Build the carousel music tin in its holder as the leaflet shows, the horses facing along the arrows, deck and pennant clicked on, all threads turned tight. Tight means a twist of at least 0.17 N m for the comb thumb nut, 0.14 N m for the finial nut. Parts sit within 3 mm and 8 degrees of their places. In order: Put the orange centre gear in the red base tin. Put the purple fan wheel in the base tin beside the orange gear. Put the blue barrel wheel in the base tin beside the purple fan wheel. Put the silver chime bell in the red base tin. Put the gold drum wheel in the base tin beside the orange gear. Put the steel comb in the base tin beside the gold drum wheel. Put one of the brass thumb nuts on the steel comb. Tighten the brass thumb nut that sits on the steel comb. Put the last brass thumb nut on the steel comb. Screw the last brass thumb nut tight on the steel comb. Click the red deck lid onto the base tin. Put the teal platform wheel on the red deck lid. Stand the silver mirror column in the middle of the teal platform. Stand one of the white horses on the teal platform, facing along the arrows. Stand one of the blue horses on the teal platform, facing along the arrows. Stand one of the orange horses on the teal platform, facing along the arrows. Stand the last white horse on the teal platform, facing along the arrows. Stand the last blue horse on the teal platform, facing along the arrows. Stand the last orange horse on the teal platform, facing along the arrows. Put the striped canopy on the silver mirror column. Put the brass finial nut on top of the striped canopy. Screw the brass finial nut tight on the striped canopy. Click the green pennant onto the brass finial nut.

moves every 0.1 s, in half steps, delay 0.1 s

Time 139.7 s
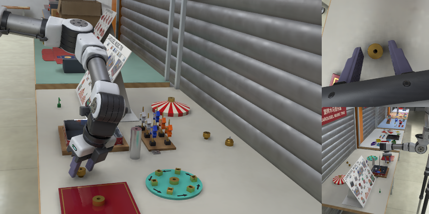C518 R457620476467589532568500573043e443540538

hold
R500500500500500500467
hold
hold
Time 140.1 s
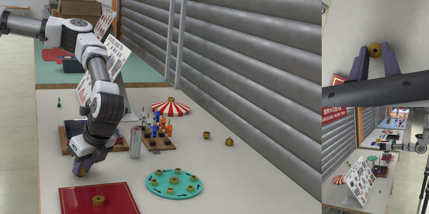C518 R457620476467589532568500573022e443540538

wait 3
R499490502
R498478508500502500500
R492462527500504500500
R486452548500506500500
